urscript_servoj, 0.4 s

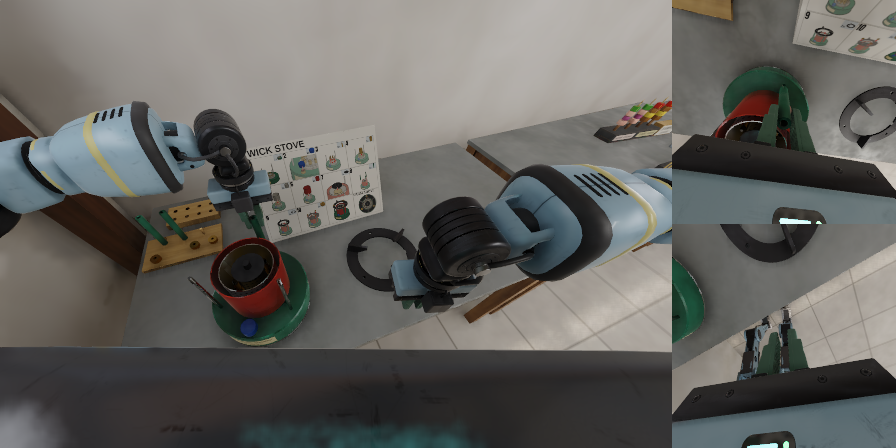R joints 108 41 -99 139 -96 83 -86, 294 -141 202, 2 1 -100, 6 -100 -1, 12. L joints 107 41 -94 103 -90 87 79, 474 193 219, 0 1 -100, 30 -96 -1, 17. Torso joints 481. Base. Camera 136 1 618, 64 0 -77, 1 -100 0
servoj([1.8888, 0.7210, -1.7324, 2.4255, -1.6736, 1.4543, -1.4929]) # right
rq_move(227) # right
servoj([1.8718, 0.7131, -1.6406, 1.7927, -1.5682, 1.5210, 1.3789]) # left
rq_move(215) # left
set_torso([0.481])
set_base([0.000, 0.000, 0.0000])

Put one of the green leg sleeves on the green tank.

servoj([1.8887, 0.7222, -1.7326, 2.4244, -1.6735, 1.4539, -1.4952]) # right
servoj([1.8184, 0.7071, -1.6625, 1.7812, -1.6176, 1.4738, 1.3786]) # left
rq_move(234) # left
set_base([0.000, 0.000, -0.0001])
